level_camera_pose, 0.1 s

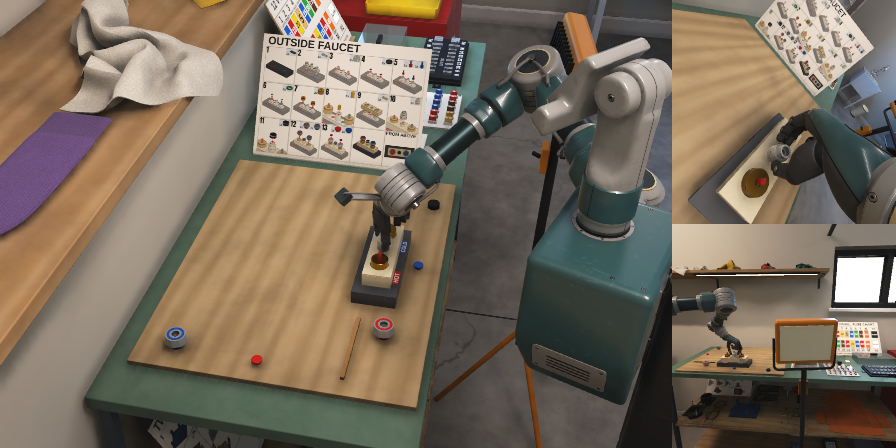R 96 1052 1341, 2 100 1, -6 -1 100, 30, tips 15 24 125, 24 69 125, 6 69 125, -10 41 63, -21 40 56. Base. Camera 1152, 0 60 80, 100 0 0
R524763585502600501494499600030t500500500i500500500m500500500r500500500l500500500 B500500500

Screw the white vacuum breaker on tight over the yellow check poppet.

R524763586501600501447500584029t500501500
